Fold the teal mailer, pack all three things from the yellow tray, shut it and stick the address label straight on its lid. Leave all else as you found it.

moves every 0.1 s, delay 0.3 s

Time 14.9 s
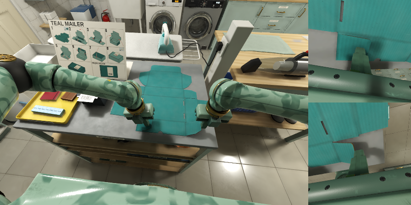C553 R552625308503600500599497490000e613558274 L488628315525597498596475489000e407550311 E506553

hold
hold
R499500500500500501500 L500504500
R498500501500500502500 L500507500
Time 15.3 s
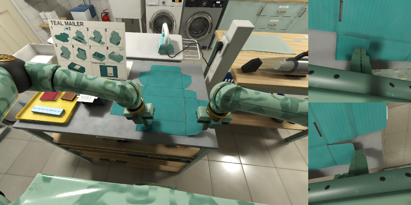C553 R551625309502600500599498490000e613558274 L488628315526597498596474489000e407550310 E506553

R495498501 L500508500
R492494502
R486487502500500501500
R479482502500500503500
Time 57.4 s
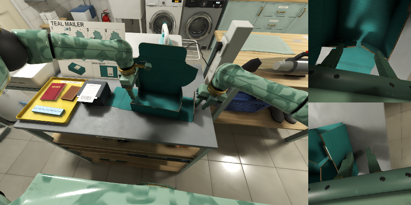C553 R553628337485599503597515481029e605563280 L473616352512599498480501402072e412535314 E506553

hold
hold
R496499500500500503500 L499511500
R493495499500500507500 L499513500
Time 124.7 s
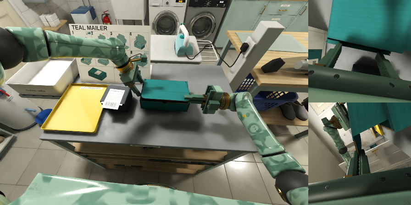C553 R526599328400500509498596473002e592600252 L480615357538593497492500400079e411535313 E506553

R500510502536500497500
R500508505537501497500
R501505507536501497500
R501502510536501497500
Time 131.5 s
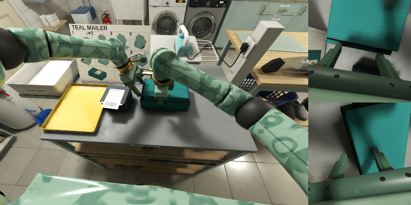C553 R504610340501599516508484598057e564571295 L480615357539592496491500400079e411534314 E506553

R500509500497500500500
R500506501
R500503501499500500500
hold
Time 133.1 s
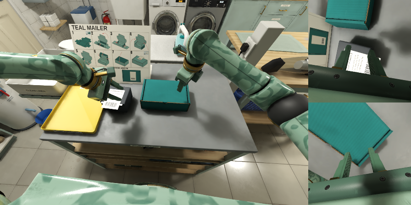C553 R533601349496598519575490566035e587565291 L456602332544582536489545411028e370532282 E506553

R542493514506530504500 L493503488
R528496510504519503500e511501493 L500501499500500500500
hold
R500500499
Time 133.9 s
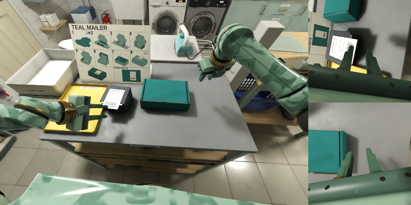C553 R554597356503595531598492517030e598563285 L447605318548573549489560421028e361539260 E506553

L496517512
L496520518
L498514520
L500507520
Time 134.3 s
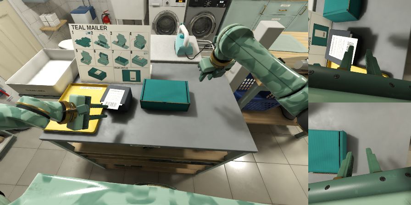C553 R554597355503595531598492517030e598563286 L446607320548573549489560421028e361540260 E506553

L501503519
L501498515500500501483
L501492507
L501488501500500500477
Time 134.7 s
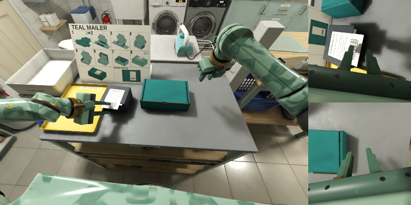C553 R554597355503595531598492517030e598563285 L446612329548573549489560421028e364540269 E506553

L500489500
L500497495
L500498496499500500500
L500493500
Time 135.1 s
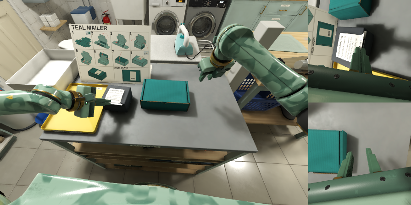C553 R554597355503595531598492517030e598564285 L446608331548572549489561421000e363539269 E506553

L500484502
L501475505
L501469507
L501466509
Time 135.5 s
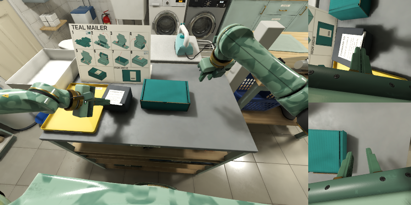C553 R554597355503595531598492517030e598563285 L446604331548573549489560421000e363538268 E506553

L501465510
L502472509
L501486505
hold
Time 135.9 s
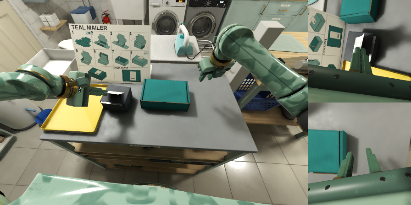C553 R554597355503595531598492517030e598563285 L447591335548573549489560421000e363534267 E506553

hold
hold
L521498504500499500500e511490524
L542497510
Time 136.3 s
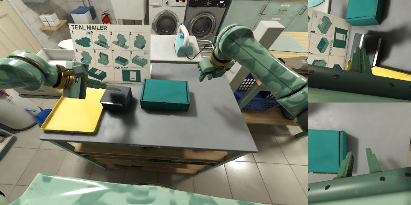C553 R554597355503595531598492517030e598563285 L447587336548573549489560421000e363534268 E506553

L553496513500499501500
L553497513500498501500
L552496513501498500500
L551498512
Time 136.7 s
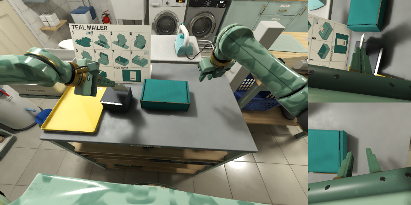C553 R554597355503595531598492517030e598563285 L461586340547573549490560420000e371529282 E506553

L552500512500499500500e546493539
L552502513500498500500e549495535
L552502513501498500500e552499531
L552504513e551503526
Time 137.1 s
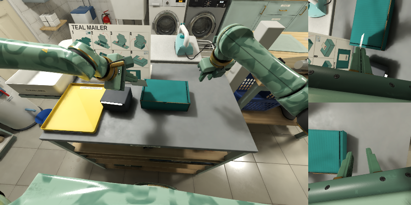C553 R554597355503595531598492517030e598563285 L483586345546573550491560420000e390526301 E506553

L551505513500498500500e550503521
L548503512
L531504506
hold
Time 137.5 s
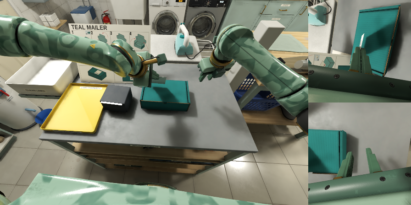C553 R554597356503595531598492517030e598564285 L505588351545573551493560420000e412526313 E506553

L500499500501500499500
hold
hold
L502504506
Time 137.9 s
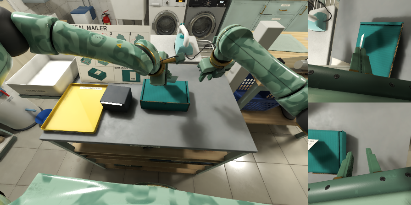C553 R554597356503595531598492517030e598564285 L513589353545573552494560420000e420527315 E506553

L502509509
L501512502
L499513492
L499514486
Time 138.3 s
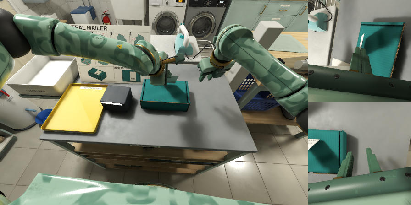C553 R554597356503595531598492517030e598564285 L513590354545573552494560420000e420528315 E506553

L498515485
L499517486
L499517488
L499518489
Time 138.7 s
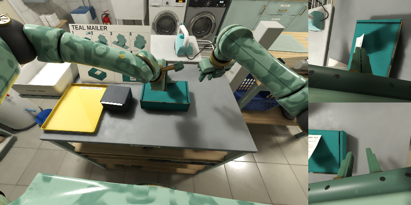C553 R554597356503595531598492517030e598564285 L513597350545573552494560420000e420533316 E506553

L499519491
L500518493
L500515495500500500514
L500508497
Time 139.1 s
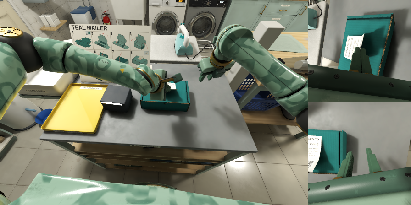C553 R554597356503595531598492517030e598564285 L512605346545573552494560420000e420539316 E506553

hold
hold
L499498499500500500503
L497494496e497494500
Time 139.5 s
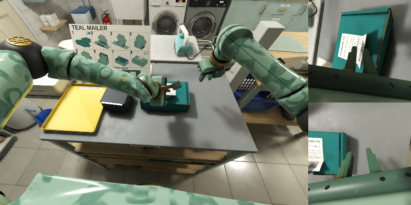C553 R554597356503595531598492517030e598564285 L512609345545573552494560420014e420543315 E506553

L494489492500500500503e494489500
L492487490
L492488491
L495492495
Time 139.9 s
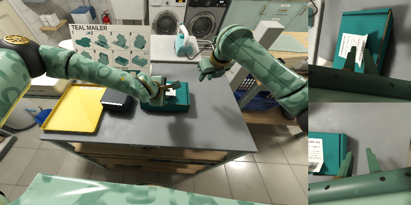C553 R554597355503595531598492517030e598564285 L511606343545573552494560420020e419540315 E506553

hold
hold
hold
L481490502500500500509
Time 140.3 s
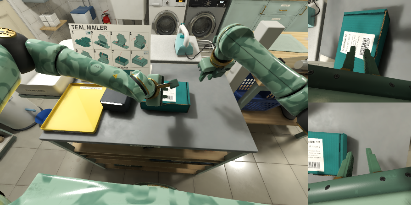C553 R554597355503595531598492517030e598563285 L509603341545573552494560420020e416538315 E506553

L463481505500500500518
L453478506499499500500
R495500500500501500500 L452479507499497501511
R478504504499505502500 L451483509498494503500
R457508508498508503500 L449487511496490505510e471481480
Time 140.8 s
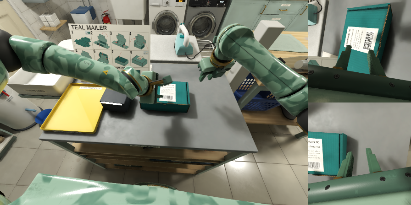C553 R554597355502595531598492517030e598563285 L501599342545573552494560420038e408534312 E506553

R445510510497510503500 L449491512495487507500e478481483
R442510511497511503500 L448494512495485508511e481482484
R444509511498511503500 L450496511494485508500
R448512509498510503500 L452496510494485508510
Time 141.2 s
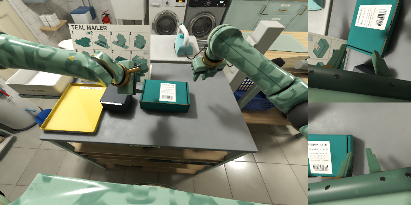C553 R542599358502596529599495509030e586564292 L478591347535577553500557418059e390525302 E506553

R461523507499508503500 L451496510494484508500
R477533504 L454496510495485508500
R491530502500502501500 L471497506497490505500
R498518500
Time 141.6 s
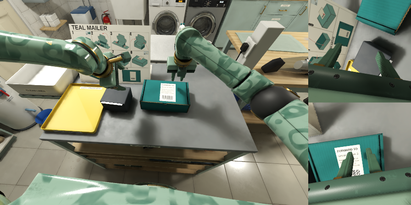C553 R520605362503597524600499494030e567564298 L458590351515584552512551415080e385521296 E506553

R500501500
R500494496
R499495481 L499500500
R499500467
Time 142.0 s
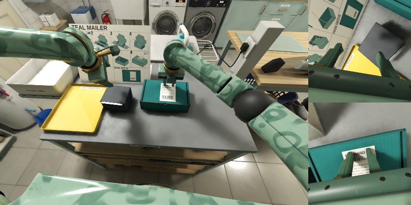C553 R516614363502597524600500491030e563567297 L448589354505586550519549415080e383520295 E506553

R499507474
R500509490
R500502499
R500495496
